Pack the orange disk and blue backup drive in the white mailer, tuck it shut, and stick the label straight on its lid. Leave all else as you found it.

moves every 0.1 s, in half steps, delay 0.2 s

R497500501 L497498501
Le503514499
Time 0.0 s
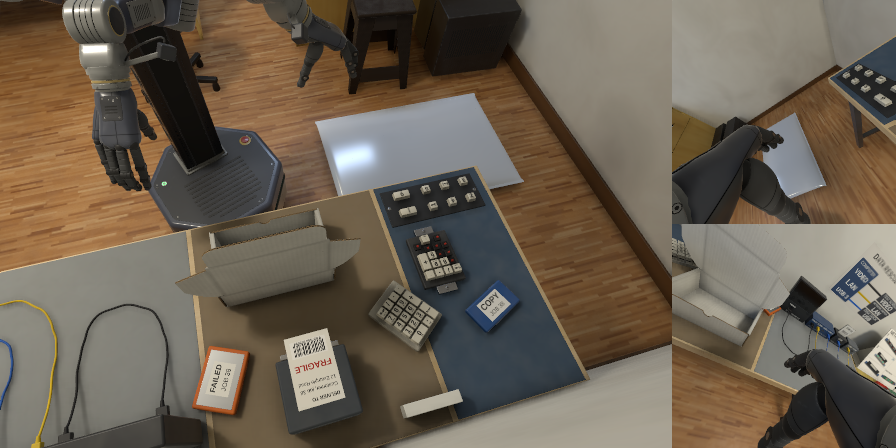C562 R416656368500600500507500400096t515488623i521606624m504606625r487607622l472604602e417640462 L501654421497600493407495464096t515512623i521394624m504394625r487393622l472396602e514583480

Le508532502
Le510544503
hold
Le503516499
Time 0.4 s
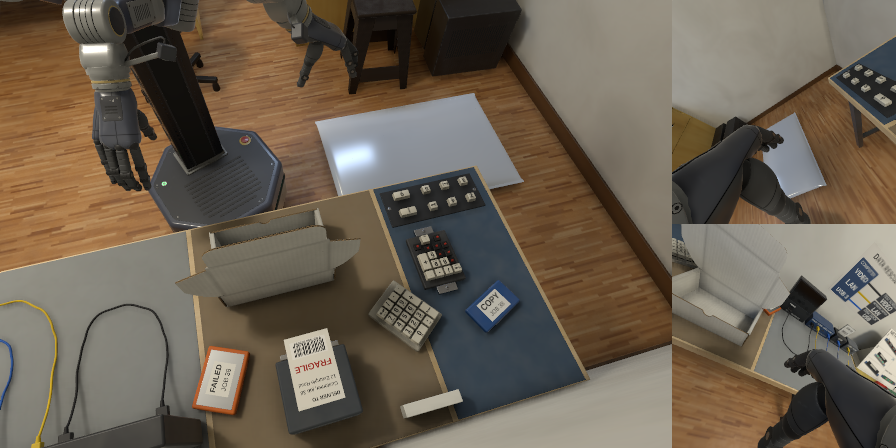C562 R415656368500600500507500400096t515488623i521606624m504606625r487607622l472604602e417640462 L501654421497600493407495464096t515512623i521394624m504394625r487393622l472396602e515586480

hold
hold
hold
B501501499
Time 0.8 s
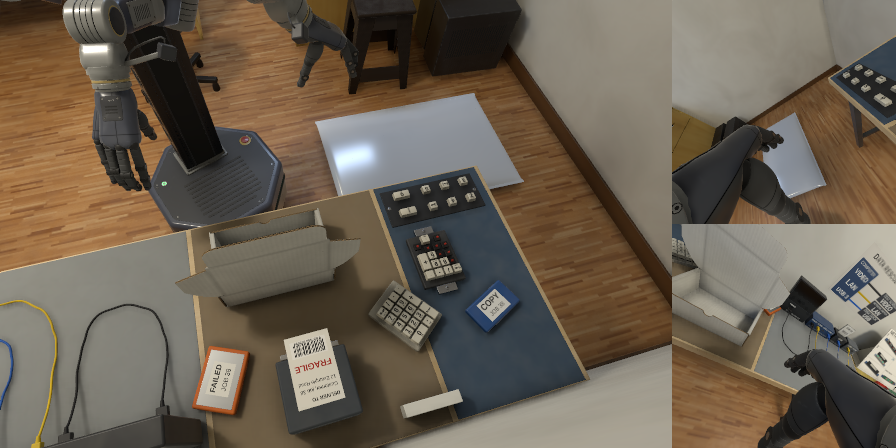C562 R415656368500600500507500400096t515488623i521606624m504606625r487607622l472604602e417640462 L501654421497600493407495464096t515512623i521394624m504394625r487393622l472396602e516591480

B507504493
B518510483
B529516473
B538521464
B546525457
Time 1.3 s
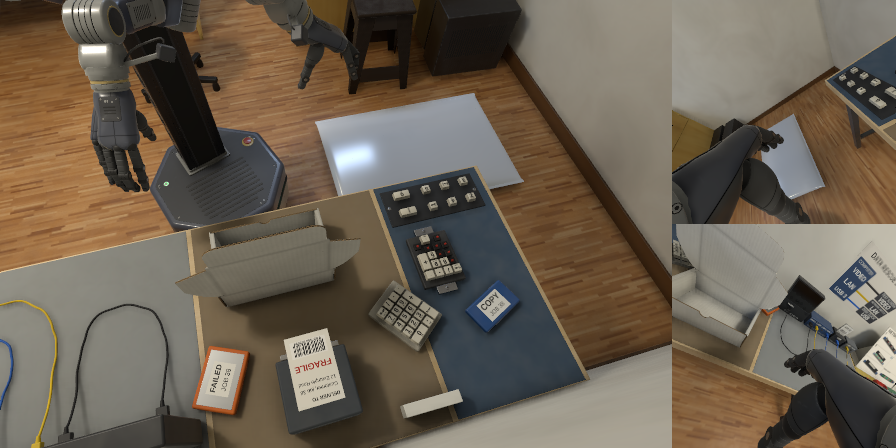C562 R415656366501600500504500400096t515488623i521606624m504606625r487607622l472604602e420640459 L502653418497600493406495467096t515512623i521394624m504394625r487393622l472396602e519591475

B551527451
B554528448
B555529448
B553528450
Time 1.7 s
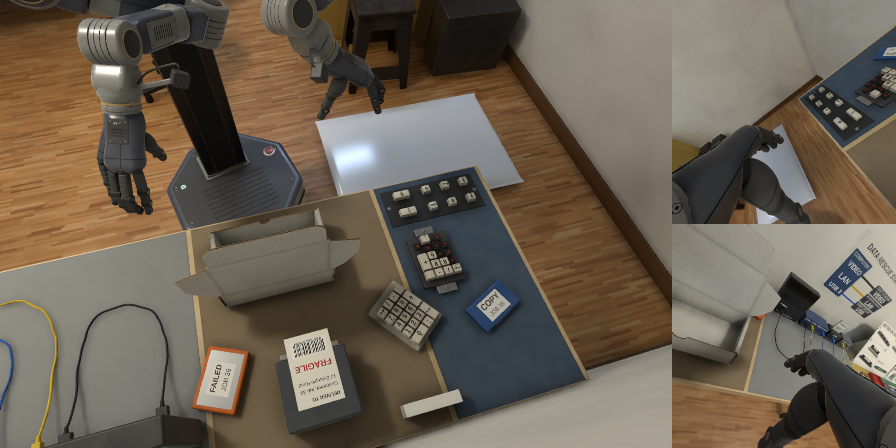C562 R421656353500600500491500400096t515488623i521606624m504606625r487607622l472604602e437640445 L514654393496600494402495479096t515512623i521394624m504394625r487393622l472396602e537591449

B549525454
B543522460
B534519467
B524514476
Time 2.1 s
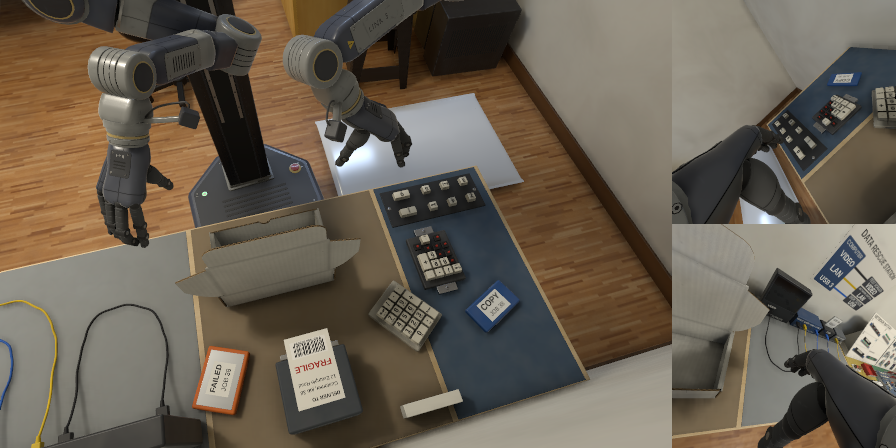C562 R425657337500600500476500403096t515488623i521606624m504606625r487607622l472604602e454640426 L523654362495600495400495494096t515512623i521394624m504394625r487393622l472396602e554591414

B513508487
hold
hold
R496498503
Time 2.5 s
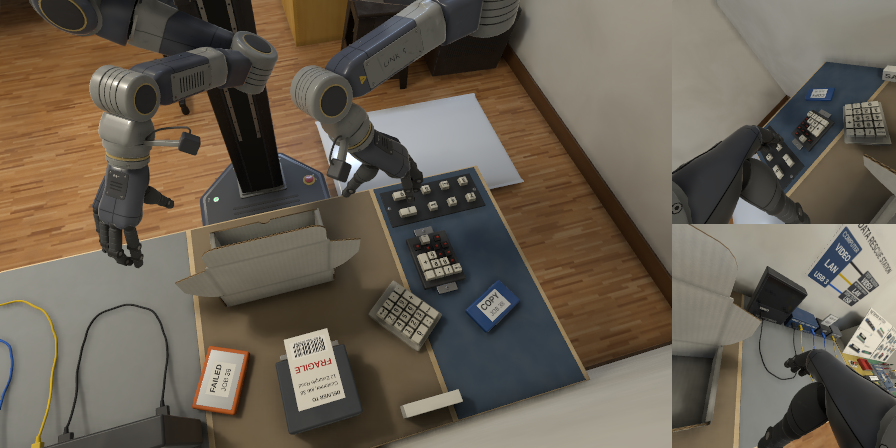C562 R426657329500600500469500405096t515488623i521606624m504606625r487607622l472604602e461640416 L525654347495600495400495502096t515512623i521394624m504394625r487393622l472396602e560591396

hold
hold
hold
hold
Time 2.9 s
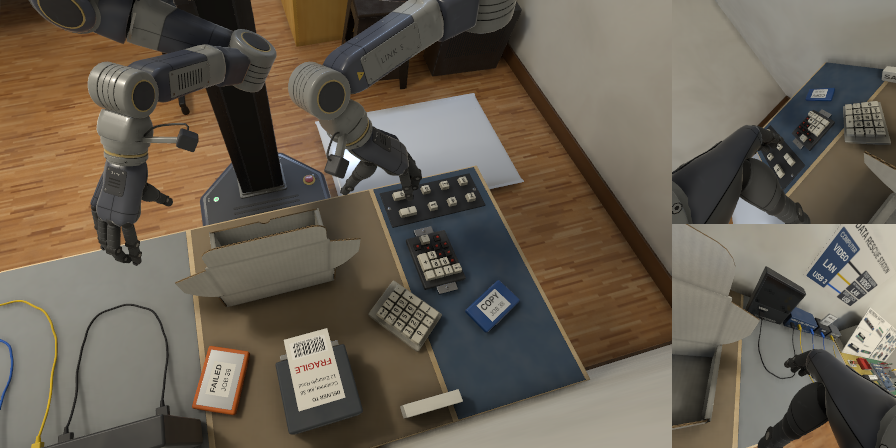C562 R425656330500600500469500405096t515488623i521606624m504606625r487607622l472604602e461640416 L524654348495600495400495502096t515512623i521394624m504394625r487393622l472396602e560591397

hold
hold
hold
R499498493499492502500t500502501i500499500m500499500r500498500l500499501
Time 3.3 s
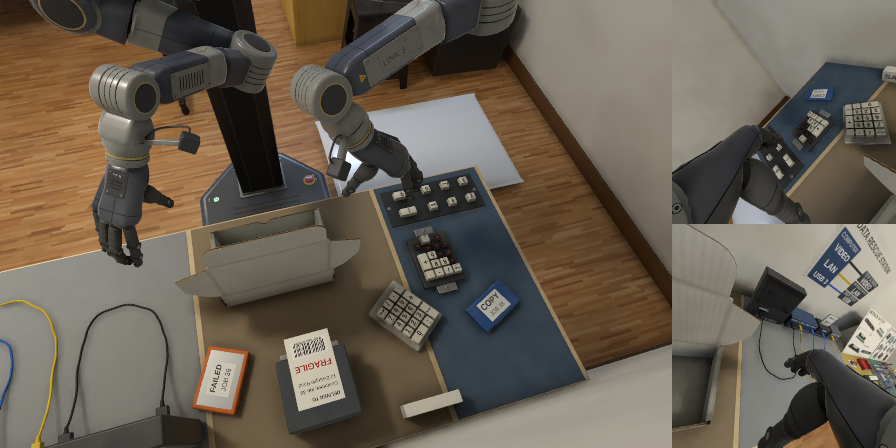C562 R425656329500600500469500405096t515488623i521606624m504606625r487607622l472604602e461640416 L525654347495600495400495502096t515512623i521394624m504394625r487393622l472396602e560591397

R499496484496482504500t500508502i500496501m500498500
R499494475494474508500t500504501i500498501
R500494469494470508500t500499500i500501500
R503492462493468510500i500501500
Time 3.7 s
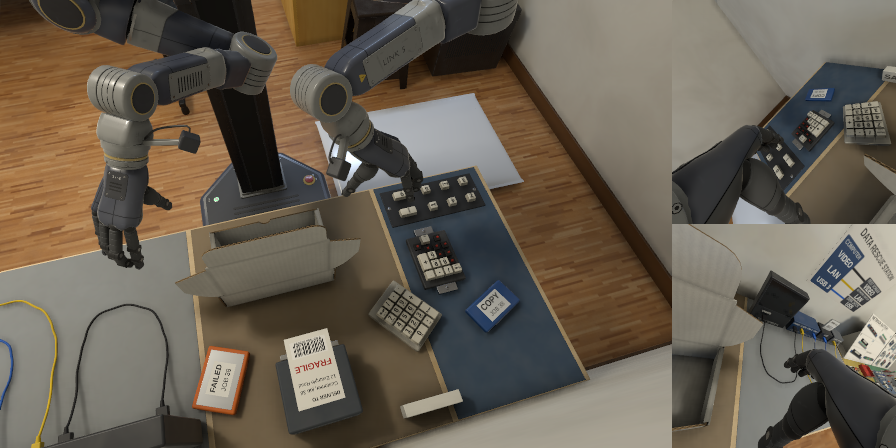C562 R426656328499600499475498403096t515490624i521604625m504606625r487605622l472603603e461641415 L525654347495600495400495502096t515512623i521394624m504394625r487393622l472396602e560591397

R507490459491466509500
R511488456491466509500
R514488453493466510500e499494457
R515490452493466510500
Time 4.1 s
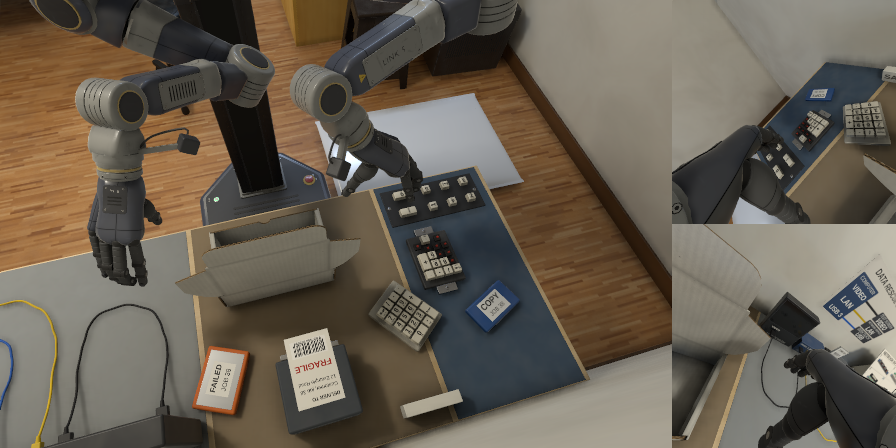C562 R427654319492599492500492400096t515490624i521604625m504605625r487605622l472603603e460642407 L525654347495600495400495502096t515512623i521394624m504394625r487393622l472396602e560591397

R519490449492466507500
R521492448492466507500
R523494449491466509500
R525496450491466509500e491494460
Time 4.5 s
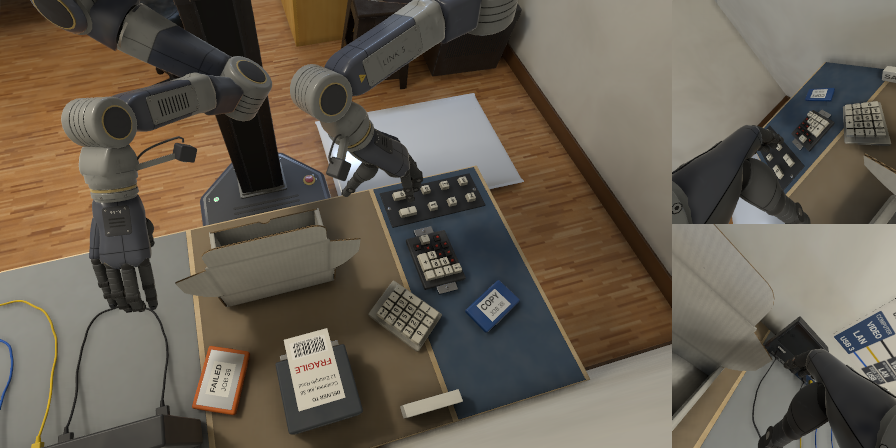C562 R431652307488598485527488404096t515490624i521604625m504605625r487605622l472603603e459641398 L525654347495600495400495502096t515512623i521394624m504394625r487393622l472396602e560591397

R525498450493466510500e491492460
R527502451491466509500e487496462
R528510453492466507500e484500465
R527516455492466507500e483502467
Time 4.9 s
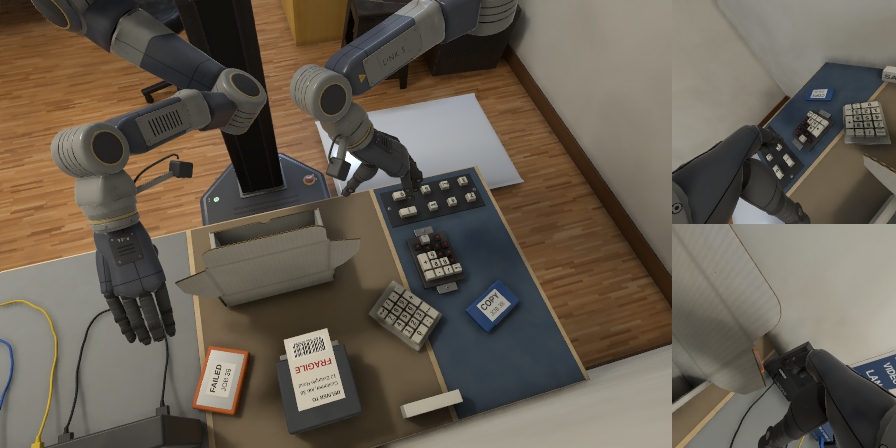C562 R437651295486596476552487416096t515490624i521604625m504604625r487605622l472603603e457640388 L525654347495600495400495502096t515512623i521394624m504394625r487393622l472396602e560591397

R528518458491466509500
R528524462491466509500
R526528466493468510500
R524534470493468510500
